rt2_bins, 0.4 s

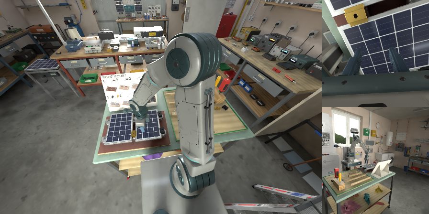R 371 185 129, -1 -1 -100, 97 -23 -1, 53. Base. Camera 0 137 737, 64 -11 -76, -17 -99 0

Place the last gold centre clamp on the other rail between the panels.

0 147 39 122 128 128 68 131 128 128 128
